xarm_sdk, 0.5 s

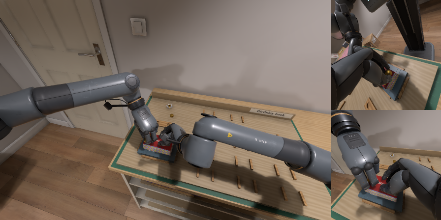R 457 24 93, 14 60 -79, 97 -23 0, 13, tips 17 32 124, 25 62 124, 6 61 125, -13 40 66. L 463 89 92, 0 0 -100, 71 70 0, 16, tips 17 -29 124, 25 -63 125, 6 -60 125, -14 -43 56. Base. Camera 133 1 560, 73 2 -68, 3 -100 0
right.set_servo_cartesian([457.3, 24.2, 93.1, -179.8, -38.1, 76.4])
right.set_gripper_position(118)
right.move_thumb(17.1, 31.8, 124.0)
right.move_index(24.8, 61.8, 124.4)
right.move_middle(5.6, 61.5, 124.8)
right.move_ring(-13.1, 40.3, 66.4)
left.set_servo_cartesian([463.1, 88.7, 92.3, -179.9, 0.2, 134.5])
left.set_gripper_position(144)
left.move_thumb(16.9, -29.1, 123.6)
left.move_index(25.0, -63.4, 124.5)
left.move_middle(5.6, -60.4, 124.8)
left.move_ring(-13.6, -43.0, 56.4)
base.move(0.0, 0.0, 0.0)

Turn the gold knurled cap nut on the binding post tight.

right.set_servo_cartesian([456.8, 24.6, 90.2, -179.4, -37.9, 76.2])
right.set_gripper_position(132)
right.move_thumb(17.0, 31.8, 124.1)
right.move_index(24.8, 62.0, 124.4)
right.move_middle(5.6, 64.1, 125.8)
right.move_ring(-13.1, 40.5, 67.0)
left.set_servo_cartesian([462.3, 90.0, 89.6, -180.1, -0.3, 189.5])
left.set_gripper_position(186)
left.move_thumb(17.2, -28.0, 123.6)
left.move_index(24.9, -64.4, 124.6)
left.move_middle(5.6, -65.9, 124.8)
left.move_ring(-13.6, -40.3, 63.2)
